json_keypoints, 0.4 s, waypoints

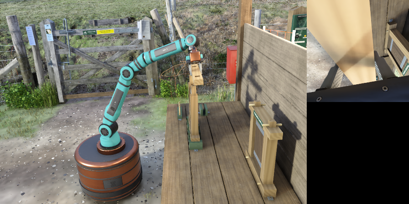R 878 61 491, 24 -36 -90, 89 45 6, 56. Base. Camera 1536 -1554 1011, -49 78 -38, 86 50 -8
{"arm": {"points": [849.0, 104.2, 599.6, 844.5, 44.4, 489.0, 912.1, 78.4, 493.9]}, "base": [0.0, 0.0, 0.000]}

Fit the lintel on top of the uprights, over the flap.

{"arm": {"points": [820.6, 127.1, 578.5, 813.7, 66.5, 470.1, 872.7, 95.4, 470.1]}}
